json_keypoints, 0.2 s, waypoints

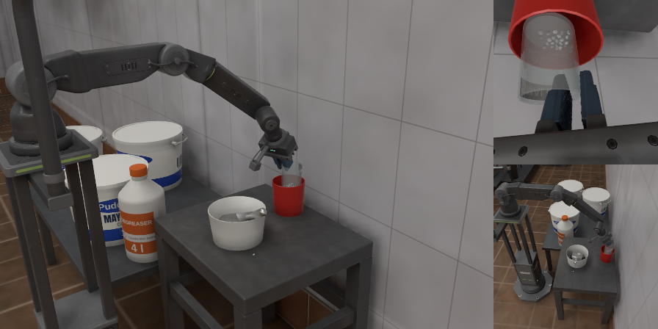R 662 -24 324, 46 17 -87, -34 94 0, 13. Camera -198 -1107 872, 52 77 -37, 83 -56 -3
{"arm": {"points": [606.2, -44.7, 428.7, 667.5, -39.7, 324.4, 656.1, -8.5, 324.4]}}

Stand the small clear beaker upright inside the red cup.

{"arm": {"points": [605.7, -44.5, 391.5, 665.8, -35.1, 287.4, 657.7, -13.0, 287.3]}}
